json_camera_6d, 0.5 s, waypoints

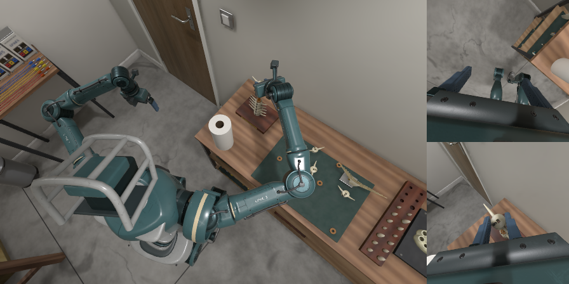R 205 -253 878, -11 -42 90, 95 -30 -3, 31. L -318 -168 962, 14 36 92, 94 23 -24, 110. Base. Camera 1032, -14 -36 -92
{"right": {"position": [0.205, -0.253, 0.878], "rotation": [-0.284, -0.855, -0.434, 0.953, -0.303, -0.025], "gripper": 0.031}, "left": {"position": [-0.318, -0.168, 0.962], "rotation": [0.299, -0.902, 0.310, 0.944, 0.231, -0.237], "gripper": 0.110}, "base": [0.000, 0.000, 0.000]}

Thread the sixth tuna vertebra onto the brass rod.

{"right": {"position": [0.209, -0.241, 0.904], "rotation": [-0.284, -0.856, -0.433, 0.952, -0.304, -0.024], "gripper": 0.026}, "left": {"position": [-0.318, -0.168, 0.962], "rotation": [0.299, -0.902, 0.310, 0.944, 0.231, -0.237], "gripper": 0.110}, "base": [0.000, 0.000, 0.000]}
